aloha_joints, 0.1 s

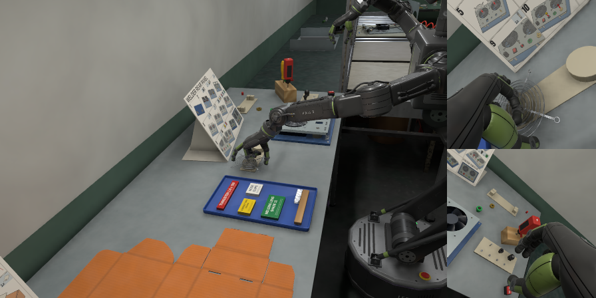R joints 136 69 -99 124 92 -89 54, 394 -271 333, 1 -2 -100, 100 -1 1, 36, tips 15 21 124, 23 72 126, 6 72 125, -10 40 66, -22 39 59. L joints 86 51 -105 63 85 -38 17, 632 405 28, -3 1 -100, -100 1 3, 60, tips 15 -6 124, 19 -31 88, 4 -131 118, -9 -33 68, -19 -34 62. Torso joints 422. Base. Camera 315 1497 690, 33 -82 -47, -94 -34 -7
[1.508, 0.897, -1.840, 1.108, 1.490, -0.665, 0.300, 0.63, 0.015, -0.006, 0.124, 0.019, -0.031, 0.088, 0.004, -0.131, 0.118, -0.009, -0.033, 0.068, -0.019, -0.034, 0.062, 2.381, 1.211, -1.724, 2.171, 1.598, -1.551, 0.950, 0.38, 0.015, 0.021, 0.124, 0.023, 0.072, 0.126, 0.006, 0.072, 0.125, -0.010, 0.040, 0.066, -0.022, 0.039, 0.059, 0.422, 0.000, 0.000, 0.000]

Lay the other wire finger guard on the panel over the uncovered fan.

[1.508, 0.897, -1.840, 1.108, 1.490, -0.665, 0.301, 0.61, 0.014, -0.005, 0.125, 0.019, -0.031, 0.088, 0.004, -0.127, 0.120, -0.010, -0.033, 0.067, -0.018, -0.034, 0.062, 2.381, 1.211, -1.724, 2.171, 1.597, -1.551, 0.950, 0.38, 0.015, 0.020, 0.124, 0.024, 0.073, 0.125, 0.006, 0.072, 0.125, -0.010, 0.040, 0.065, -0.021, 0.039, 0.059, 0.423, 0.000, 0.000, 0.000]
